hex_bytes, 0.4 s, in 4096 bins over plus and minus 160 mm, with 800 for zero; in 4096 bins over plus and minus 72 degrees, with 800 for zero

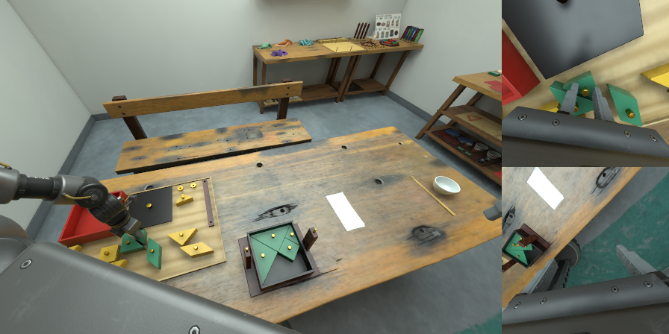R 549 339 162, 0 100 0, 96 0 -28, 110. L -461 732 297, 0 100 0, 93 0 -36, 28. Base. Head 16 48. Camera 1549, 0 74 67, 100 0 0

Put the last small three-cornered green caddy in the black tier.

8008008008008008000008007FF804800800800FFF800800800800800
